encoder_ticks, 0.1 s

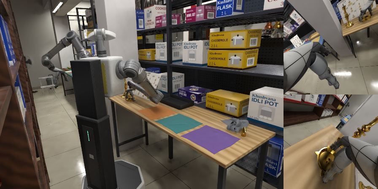R joints 42 14 -57 104 42 -69 3, 519 142 25, 1 3 -100, 26 96 3, 104, tips 9 -10 133, 26 112 135, 7 113 136, -11 44 71. L joints 136 75 94 102 -105 -84 -147, 100 652 270, 0 0 -100, -100 0 0, 104, tips 9 10 133, 25 -112 135, 7 -113 135, -11 -113 131. Torso joints 729. Base. Camera -915 -985 597, 79 54 -28, 55 -83 -6
2522,2202,1395,3228,2529,1263,2085,104,9,-10,133,26,112,135,7,113,136,-11,44,71,3595,2902,3114,3210,857,1090,372,104,9,10,133,25,-112,135,7,-113,135,-11,-113,131,729,0,0,2048

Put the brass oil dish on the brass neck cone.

2518,2201,1392,3223,2526,1269,2082,104,9,-10,133,26,112,136,7,112,136,-11,44,70,3595,2902,3114,3210,857,1090,372,104,9,10,133,25,-112,135,7,-113,135,-11,-113,131,729,0,0,2048
